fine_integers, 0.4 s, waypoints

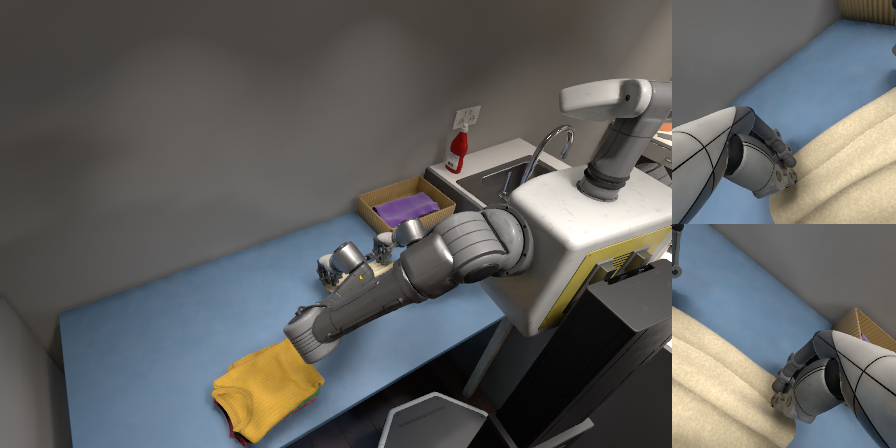R 561 79 28, -7 -1 -100, 98 16 -7, 1, tips 17 42 134, 25 60 135, 6 59 134, -11 60 131. L 529 286 28, -7 -2 -100, -98 -17 8, 0, tips 17 -43 134, 25 -60 135, 6 -59 134, -11 -60 131. Base. Camera -293 676 1081, 68 -32 -66, -38 -92 5
56061,7907,2756,-20020,-23609,869,115,1719,4222,13388,2451,5978,13476,625,5936,13447,-1095,6045,13146,52943,28635,2798,23573,-19849,-717,49,1725,-4270,13410,2509,-6014,13520,637,-5864,13444,-1128,-5968,13118,0,0,0

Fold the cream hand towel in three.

55413,7755,2725,-20124,-23742,610,2050,1576,3167,13412,2441,6921,13466,624,6925,13545,-1097,6681,13134,52248,28477,2811,23694,-19947,-536,1505,1623,-3720,13429,2399,-6763,13464,641,-6745,13567,-1129,-6519,13121,-1,6,-2
